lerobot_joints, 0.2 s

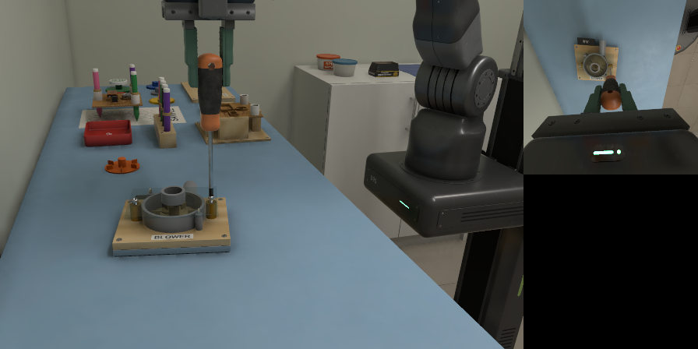R joints -25 33 66 1 81 -65, 577 172 1047, 0 1 -100, -100 -1 0, 31. Torso joints 409. Base. Camera 682 799 1172, -26 -89 -38, -96 27 3
{"j1.pos": -25.0, "j2.pos": 33.0, "j3.pos": 66.0, "j4.pos": 0.5, "j5.pos": 80.9, "j6.pos": -65.4, "grip.pos": 28, "t1.pos": 409.3, "forward.pos": 0.0, "left.pos": 0.0, "turn_left.pos": 0.0}

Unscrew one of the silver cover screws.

{"j1.pos": -25.1, "j2.pos": 33.5, "j3.pos": 65.7, "j4.pos": 0.5, "j5.pos": 80.9, "j6.pos": -94.4, "grip.pos": 19, "t1.pos": 409.0, "forward.pos": 0.0, "left.pos": 0.2, "turn_left.pos": 0.0}
